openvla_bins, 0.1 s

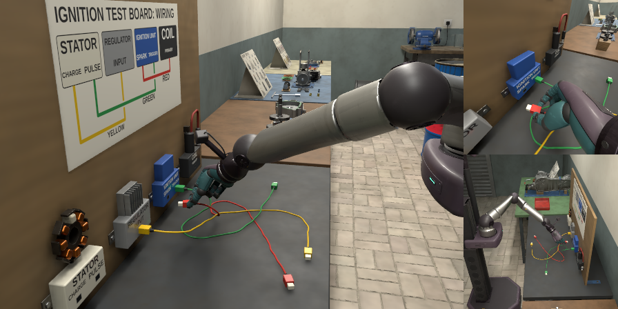R -98 114 1028, -58 78 22, -5 -30 95, 3, tips 17 35 124, 15 61 125, 7 45 63, -10 43 56, -22 42 51. Base. Camera 515, 0 -95 -32

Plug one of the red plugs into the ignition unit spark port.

124 126 134 128 138 132 0 128 128 128 128 128 128 128 128 128 128 128 128 128 128 128 128 128 128
